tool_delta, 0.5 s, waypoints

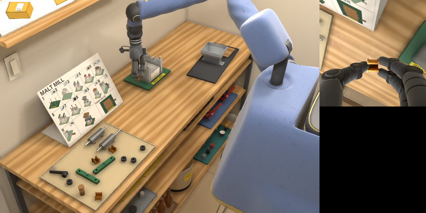R -106 1126 1660, 4 99 -14, 19 13 97, 20, tips 0 -21 176, 15 21 178, -15 22 178. Base. Camera 1297, 0 63 78, 100 -1 0

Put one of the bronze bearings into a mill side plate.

R509667476503497542486t500516494i500486496m500488495 B500500500
